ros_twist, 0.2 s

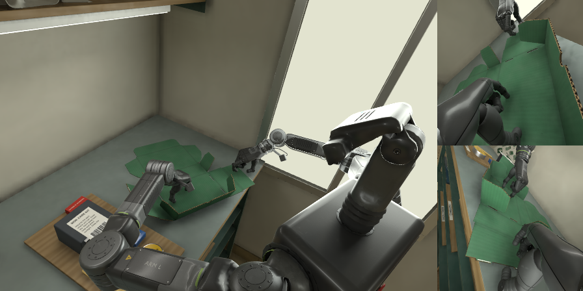R 508 -251 859, 10 17 -98, 33 92 20, 29, tips 16 17 107, 16 77 107, 6 44 74, -10 40 66, -22 39 60. L 522 52 864, 2 -2 -100, -41 91 -2, 40, tips 13 -10 120, 15 -88 123, 6 -44 75, -10 -40 66, -21 -39 60. Base. Camera -60 447 1621, 59 -56 -58, -60 -79 14

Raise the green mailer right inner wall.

right_twist: {linear: {x: 0.003, y: 0.030, z: -0.041}, angular: {x: 0.00, y: 0.00, z: 0.00}}
right_gripper: {position: 0.028}
right_thumb: {thumb_x: 0.000, thumb_y: 0.000, thumb_z: 0.000}
right_index: {index_x: 0.000, index_y: 0.000, index_z: 0.000}
right_middle: {middle_x: 0.000, middle_y: 0.000, middle_z: 0.000}
right_ring: {ring_x: 0.000, ring_y: 0.000, ring_z: 0.000}
right_little: {little_x: 0.000, little_y: 0.000, little_z: 0.000}
left_twist: {linear: {x: -0.002, y: 0.000, z: 0.001}, angular: {x: 0.00, y: 0.00, z: 0.00}}
left_gripper: {position: 0.043}
left_thumb: {thumb_x: 0.000, thumb_y: 0.000, thumb_z: 0.000}
left_index: {index_x: 0.000, index_y: 0.000, index_z: 0.000}
left_middle: {middle_x: 0.000, middle_y: 0.000, middle_z: 0.000}
left_ring: {ring_x: 0.000, ring_y: 0.000, ring_z: 0.000}
left_little: {little_x: 0.000, little_y: 0.000, little_z: 0.000}
cmd_vel: {linear: {x: 0.000, y: 0.000}, angular: {z: 0.00}}
